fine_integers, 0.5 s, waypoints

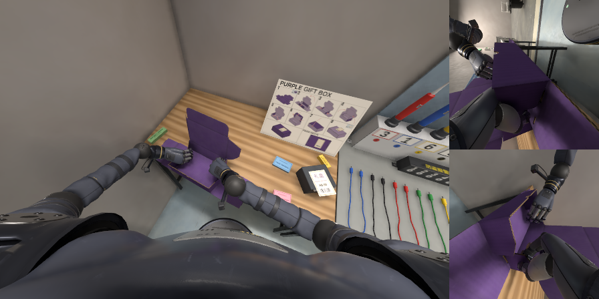R 409 44 55, 53 -21 -82, 38 92 1, 0, tips 16 42 123, 21 53 125, 6 53 125, -12 53 121, -27 51 110. L 490 237 19, 66 -35 -66, 46 89 0, 2, tips 16 -42 122, 20 -61 125, 4 -57 124, -12 -55 122, -28 -57 110. Base. Head 5 59. Camera 116 6 722, 52 4 -85, 9 -100 0
40911,4439,5459,4952,24939,-1459,0,1607,4158,12308,2062,5304,12489,577,5302,12483,-1203,5282,12112,-2737,5131,10965,48996,23681,1945,5508,22418,-2525,199,1579,-4205,12164,2010,-6092,12492,420,-5716,12391,-1243,-5534,12153,-2765,-5746,10952,0,0,0,868,10267

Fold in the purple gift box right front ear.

42382,3998,4568,3889,25132,-1152,0,2041,7749,10204,1859,2922,11196,497,4102,11822,-1181,4844,11981,-2737,5126,10965,49133,23581,2020,5648,22348,-2605,731,1485,-3350,12384,2111,-5875,12492,418,-5707,12493,-1245,-5316,12158,-2770,-5425,10954,3,1,2,876,10258
